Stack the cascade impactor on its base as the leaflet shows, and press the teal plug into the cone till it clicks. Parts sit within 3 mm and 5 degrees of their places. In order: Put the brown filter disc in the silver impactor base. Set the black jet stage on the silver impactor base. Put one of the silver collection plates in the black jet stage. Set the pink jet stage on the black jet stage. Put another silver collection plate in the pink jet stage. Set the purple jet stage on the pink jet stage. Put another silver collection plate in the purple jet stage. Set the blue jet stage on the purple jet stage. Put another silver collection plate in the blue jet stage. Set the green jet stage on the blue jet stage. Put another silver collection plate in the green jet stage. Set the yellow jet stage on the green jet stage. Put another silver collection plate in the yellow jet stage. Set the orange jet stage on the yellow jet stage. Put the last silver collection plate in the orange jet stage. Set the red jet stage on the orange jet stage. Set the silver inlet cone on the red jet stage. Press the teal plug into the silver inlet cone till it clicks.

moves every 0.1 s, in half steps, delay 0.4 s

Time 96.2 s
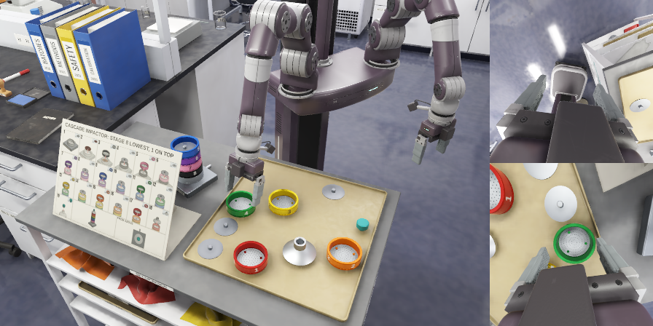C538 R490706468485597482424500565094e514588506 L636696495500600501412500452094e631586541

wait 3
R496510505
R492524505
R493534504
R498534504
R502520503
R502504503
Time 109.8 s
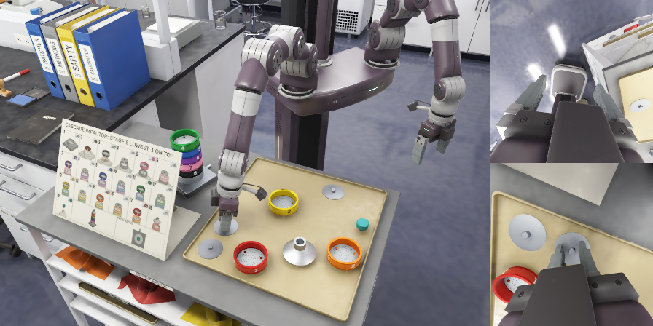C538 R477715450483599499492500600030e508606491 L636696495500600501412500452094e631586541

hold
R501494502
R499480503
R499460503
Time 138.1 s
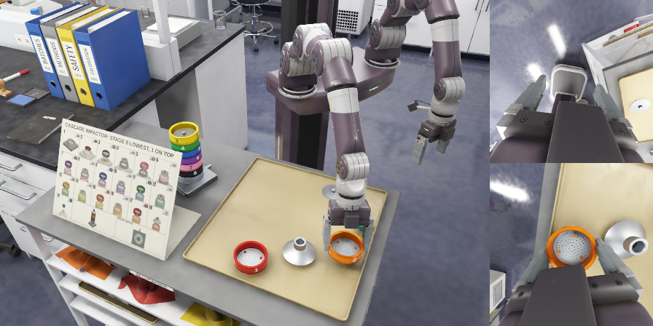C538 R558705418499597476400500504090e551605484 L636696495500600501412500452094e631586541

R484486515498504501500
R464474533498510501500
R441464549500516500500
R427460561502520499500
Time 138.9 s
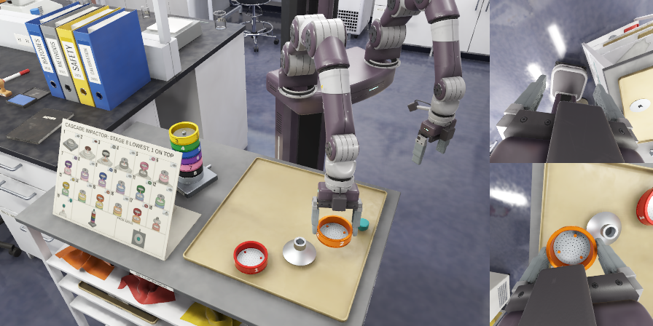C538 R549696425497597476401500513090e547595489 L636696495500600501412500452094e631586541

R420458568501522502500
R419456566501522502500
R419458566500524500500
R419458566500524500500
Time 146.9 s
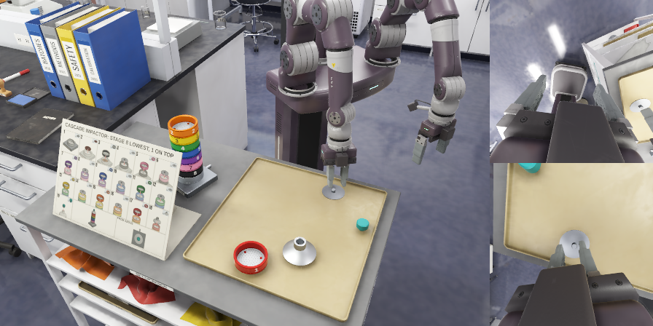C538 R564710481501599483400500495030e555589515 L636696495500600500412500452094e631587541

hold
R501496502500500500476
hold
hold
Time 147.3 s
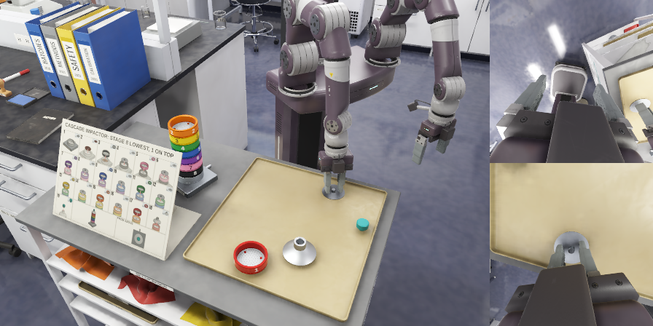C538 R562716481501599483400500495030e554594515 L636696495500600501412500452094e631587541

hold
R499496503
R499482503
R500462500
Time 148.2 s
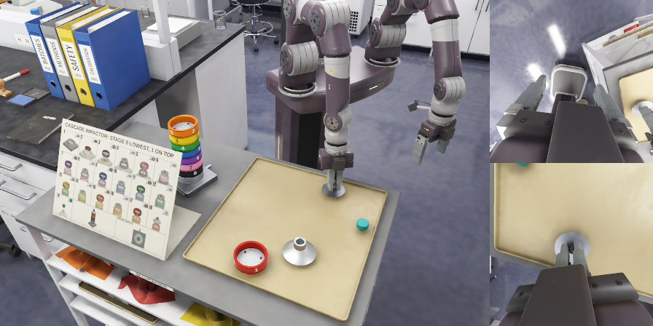C538 R563712481501598483400500495012e554591515 L636696495500600501412500452094e631587541

hold
R498474501
R494448502498502501500
R475428506498508501500
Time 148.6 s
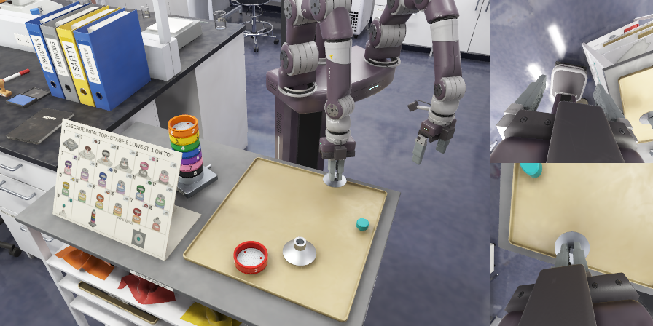C538 R563703481501599483400500495012e554582516 L636696495500600501412500452094e631587541

R454416510500514500500
R433420514500518500500
R418434517501524502500
R406448520501528502500
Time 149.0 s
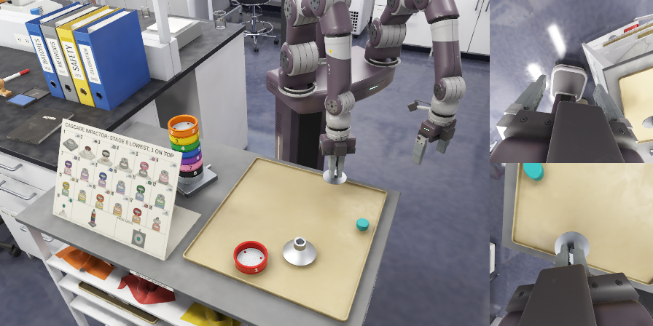C538 R562700481501599483400500495012e553578517 L636696495500600501412500452094e631587541

R400456521501528502500
R395460522502530503500
R394462523500530504500
R394464523500530504500
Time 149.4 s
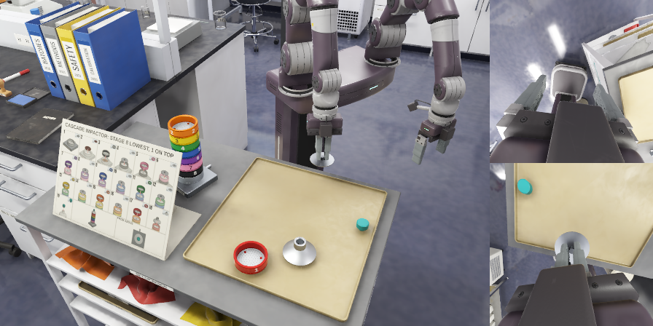C538 R549682484500598482400501508012e544566528 L636696495500600501412500452094e631587541

R396464523502530503500
R396464523502530503500
R395466524500530504500
R395466524502530503500
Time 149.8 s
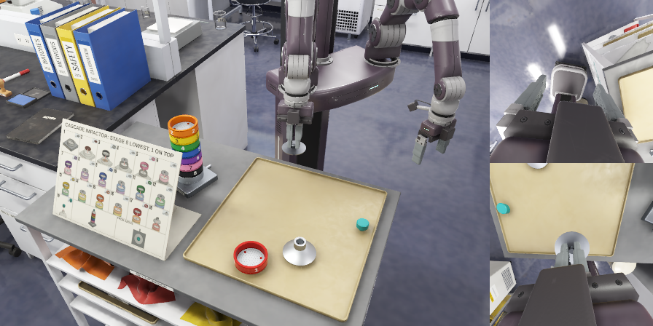C538 R528674488497598483404502528012e538561538 L636696495500600501412500452094e631587541

R396464523501530502500
R396464523501532502500
R395464524502530503500
R395464524502530503500
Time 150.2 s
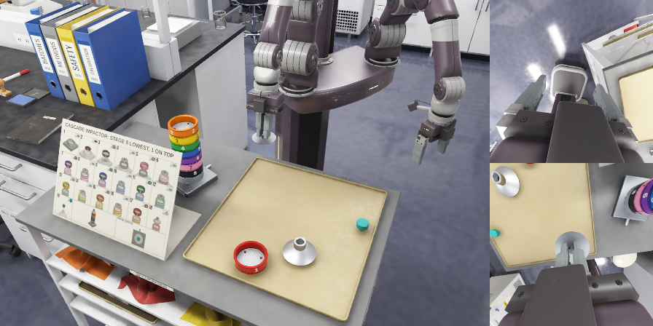C538 R506667492493598484412501548012e534560543 L636696495500600501412500452094e631587541

R396464523500530504500
R397466525499530503500
R397468525501530502500
R399480524501530502500
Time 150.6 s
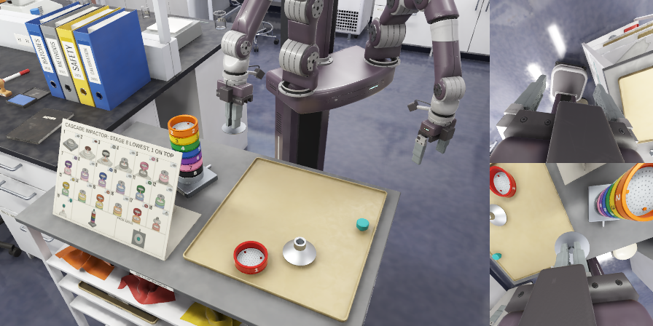C538 R487660496490599486423502564012e528560542 L636696495500600501412500452094e631587541

R407496521501528502500
R437514516499518503500
R469528510499510503500
R492520505
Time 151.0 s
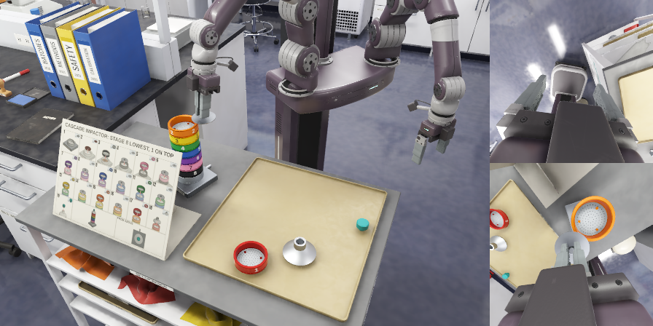C538 R462652501487599489440501580012e519561540 L636696495500600500412500452094e631587541

hold
R501498502
hold
hold
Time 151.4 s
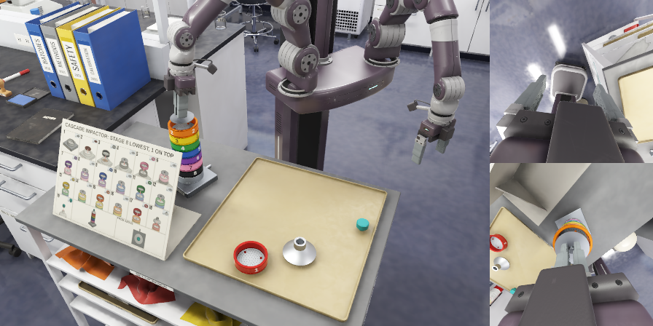C538 R448655504486599491452501588012e510565538 L636696495500600500412500452094e631587541

R501514502
R504528502
R504534502
R502530503
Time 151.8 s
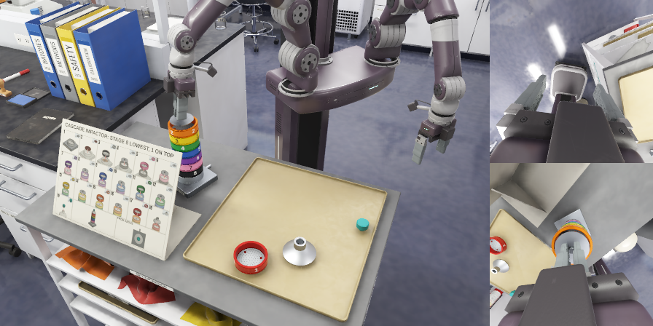C538 R448656504485599492453500588012e509566537 L636696495500600500412500452094e631587541

R501516502
R502504503500500500514
hold
hold
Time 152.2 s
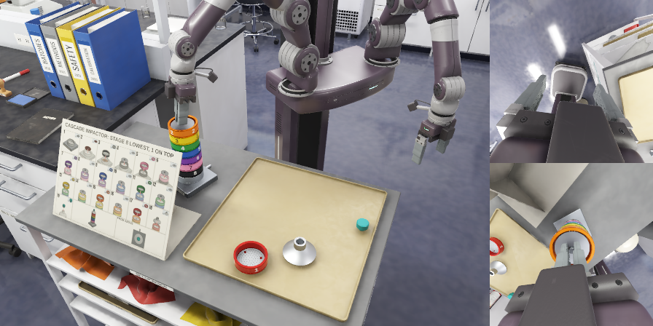C538 R448660504485599492453500588012e507567536 L636696495500600500412500452094e631587541

hold
hold
hold
R501474502
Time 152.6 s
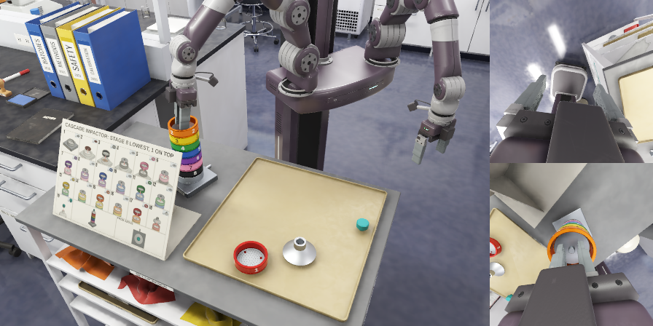C538 R448664504485599492453500588026e506568536 L636696495500600500412500452094e631587541

R502450499
R509434487500496500500
R518432469501492502540
R533464441499488503540
R546500419498484501540
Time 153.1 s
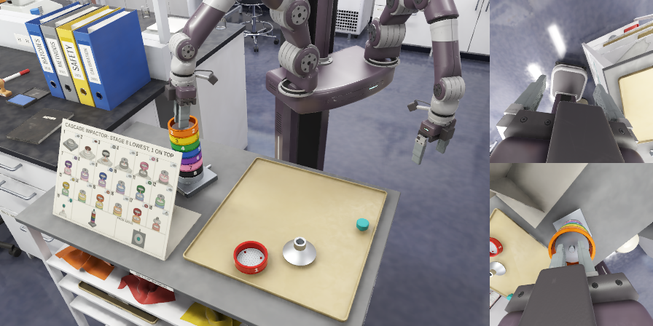C538 R448662504485599492453500588026e507567536 L636696495500600501412500452094e631587541

R552526410497482499528
R552532410497482499500
R553534412497482502500
R553534412497482502500
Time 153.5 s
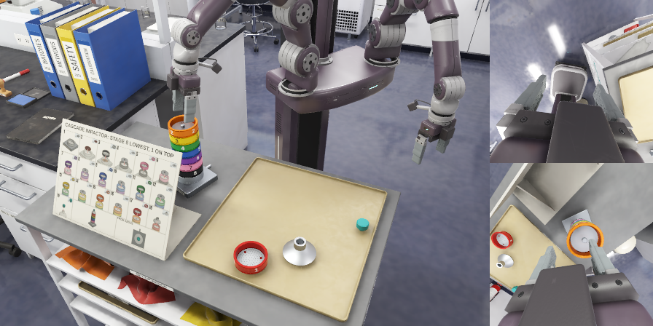C538 R453650495484598491447500585079e513564536 L636696496500600500412500452094e631587541

R553534412496482500500
R553536412496482500500
R553536412496482500500
R552536410496482500500
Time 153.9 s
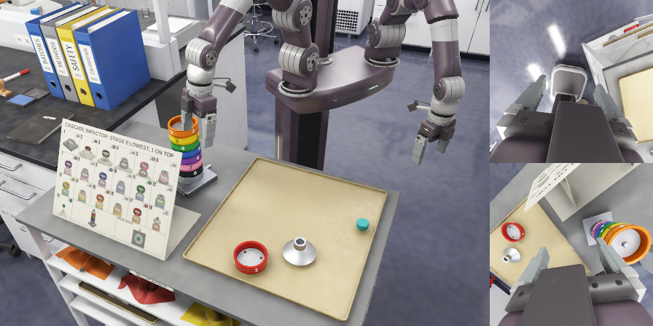C538 R464657475485598488437499577094e514567527 L636696495500600500412500452094e631587541

R552534410496480500500
R551534413497482502500
R551538416497482502500
R551542416496482500500
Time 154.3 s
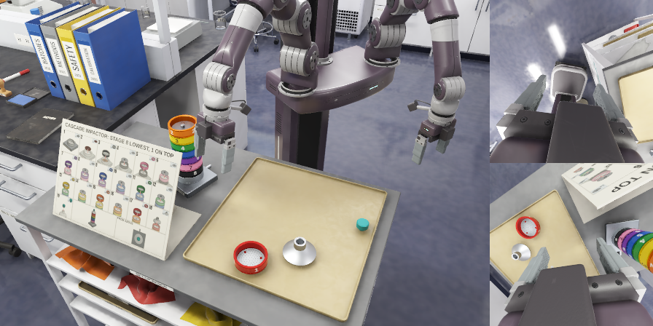C538 R474665456486598485427500568094e515572516 L636696495500600500412500452094e631587541

R548550422497484499500
R543560430498486501500
R536570441497486502500
R529578453496490500500
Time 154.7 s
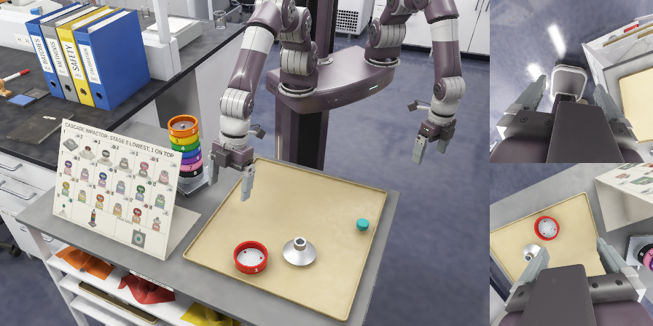C538 R485673437487597482419500558094e517581503 L636696495500600500412500452094e631587541

R520584468497492499500
R513586480
R507572493497498499500
R504550500
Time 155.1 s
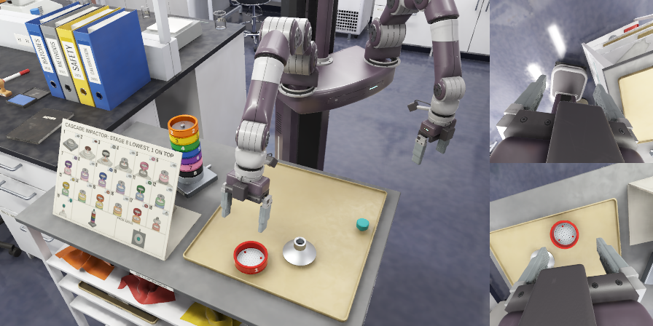C538 R493687422488597480413499550094e519593491 L636696495500600500412500452094e631587541

R502526503
hold
hold
hold
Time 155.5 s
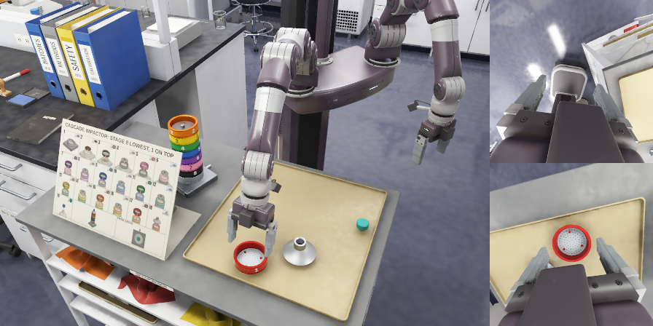C538 R496703418489597480412500547094e519607484 L636696495500600501412500452094e631587542

hold
R501514502
R501530502
R501536502
R501530502
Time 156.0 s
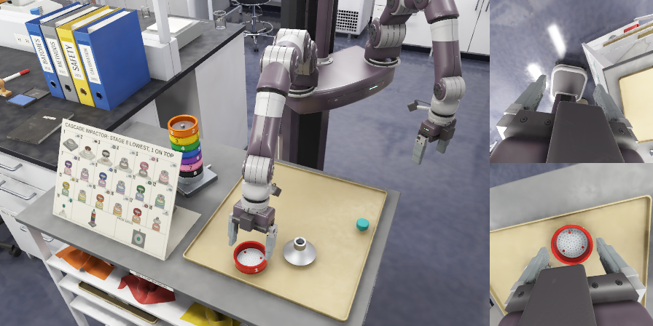C538 R496705418489597479412500547094e519609484 L636696495500600501412500452094e631587541

R499516503
R499504503
hold
hold
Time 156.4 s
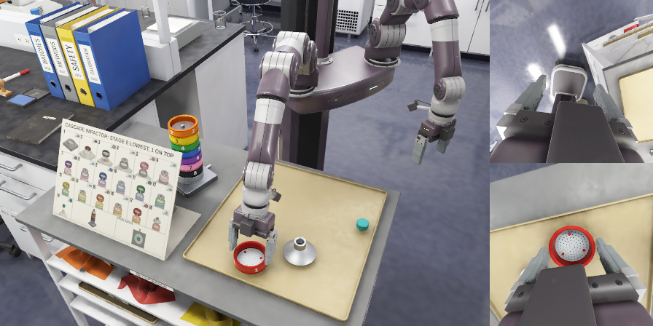C538 R496711418489597479412500547094e519613482 L636696495500600501412500452094e631587541

R502496503498500501487
hold
hold
hold
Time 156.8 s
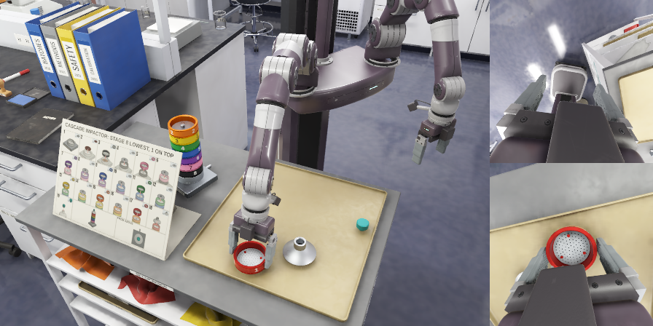C538 R496713418489597479412500547094e518615482 L636696495500600501412500452094e631587541

R501494502
R501480502
R501460502
R499438503
R499428503
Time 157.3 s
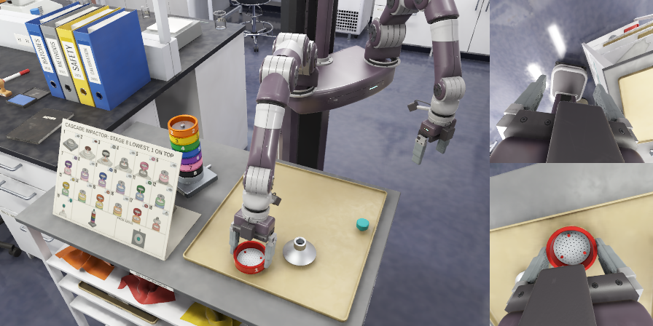C538 R496713418489597479412500547090e519614482 L636696495500600501412500452094e631587541

R501448502500500500500
R501478502
hold
hold
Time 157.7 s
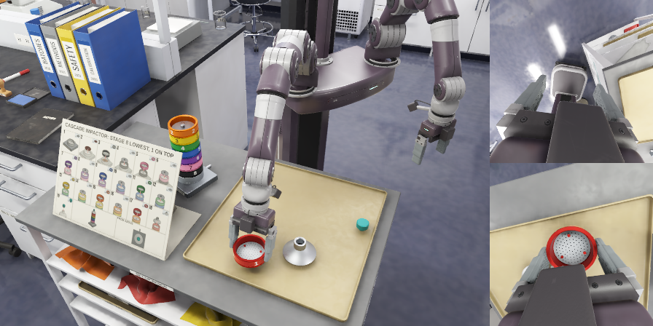C538 R496705418488597478412500547090e519609484 L636696495500600501412500452094e631587542

R499472506
R499446513
R494426532500504500500
R488420552500510500500
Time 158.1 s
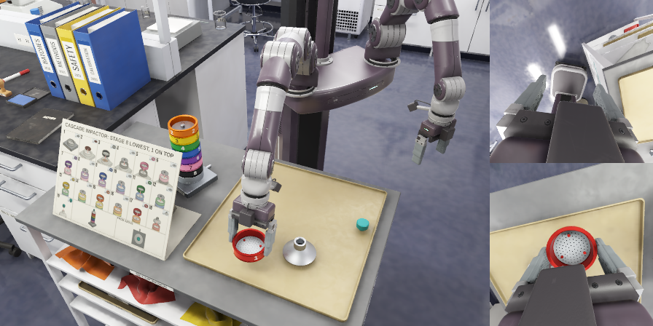C538 R496701418489597479412500547090e519606485 L636696495500600501412500452094e631587541

R482426573500512500500
R478436585500514500500
R476446593502516499500
R475450594502516499500
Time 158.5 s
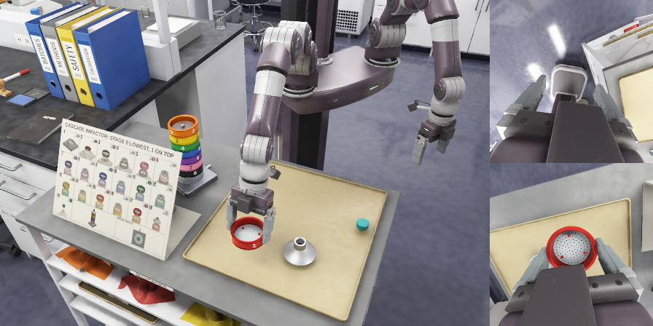C538 R495690422488597479413500549090e520599488 L636696495500600501412500452094e631587542

R471452596503516501500
R467450594501518502500
R465452594500518500500
R462452593502516499500
